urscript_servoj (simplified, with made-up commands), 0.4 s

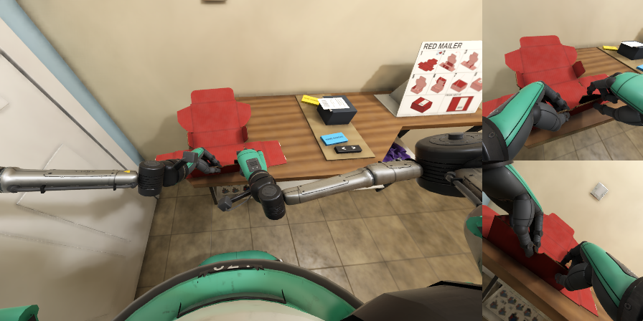R joints 70 44 -110 129 162 79 -79, 418 -43 876, 49 8 -87, 85 16 50, 6, tips 15 36 125, 15 72 126, 6 43 75, -10 40 66, -21 39 60. L joints 91 55 -122 126 3 -35 135, 417 40 873, 2 -62 -79, -100 -1 -2, 0, tips 16 -38 123, 21 -50 125, 5 -52 124, -13 -52 122, -28 -51 109. Torso joints 283. Base. Head -6 49. Camera 112 -7 1328, 58 -6 -81, -10 -100 1
right: servoj([1.2162, 0.7650, -1.9252, 2.2585, 2.8243, 1.3763, -1.3748])
right: rq_move(238)
right: set_thumb([0.015, 0.036, 0.125])
right: set_index([0.015, 0.072, 0.126])
right: set_middle([0.006, 0.043, 0.075])
right: set_ring([-0.010, 0.040, 0.066])
right: set_little([-0.021, 0.039, 0.060])
left: servoj([1.5797, 0.9601, -2.1372, 2.1955, 0.0599, -0.6068, 2.3510])
left: rq_move(255)
left: set_thumb([0.016, -0.038, 0.123])
left: set_index([0.021, -0.050, 0.125])
left: set_middle([0.005, -0.052, 0.124])
left: set_ring([-0.013, -0.052, 0.122])
left: set_little([-0.028, -0.051, 0.109])
set_torso([0.283])
set_base([0.000, 0.000, 0.0000])
set_head([-0.0981, 0.8610])

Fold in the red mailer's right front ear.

right: servoj([1.2307, 0.8130, -1.9252, 2.2857, 2.8265, 1.3522, -1.3799])
right: rq_move(191)
right: set_thumb([0.015, 0.020, 0.125])
right: set_index([0.015, 0.072, 0.125])
right: set_ring([-0.011, 0.040, 0.066])
left: servoj([1.5722, 0.9512, -2.1367, 2.1864, 0.0593, -0.6093, 2.3555])
left: set_thumb([0.018, -0.067, 0.109])
left: set_index([0.019, -0.032, 0.116])
left: set_middle([0.005, -0.049, 0.123])
left: set_ring([-0.012, -0.049, 0.120])
left: set_little([-0.027, -0.049, 0.109])
